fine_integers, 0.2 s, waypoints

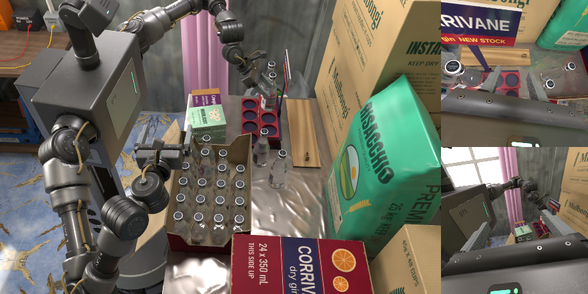R 328 -159 552, -11 99 -7, 99 12 11, 110. L 567 345 298, 71 -4 -70, -6 -100 -1, 54. Base. Camera 585 -768 1279, -11 62 -78, 98 20 1
32796,-15870,55167,-11157,-13895,-11733,11000,56699,34473,29826,28815,-961,12124,5388,0,0,0

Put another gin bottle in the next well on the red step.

32766,-15870,55216,-11153,-13898,-11738,11000,56200,28211,28811,28648,-2456,11299,5388,-4,0,-13
